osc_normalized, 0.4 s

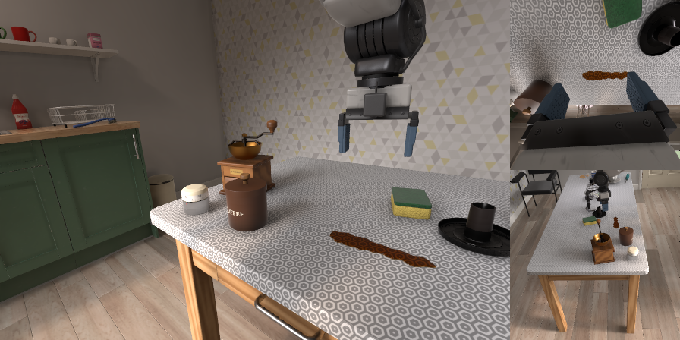R 823 587 156, 0 0 -100, 83 -56 0, 94. Camera 591 157 249, 3 96 -27, 100 -5 -6

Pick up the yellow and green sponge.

[0.448, 0.047, -0.300, 0.010, 0.000, 0.150, -1.00]
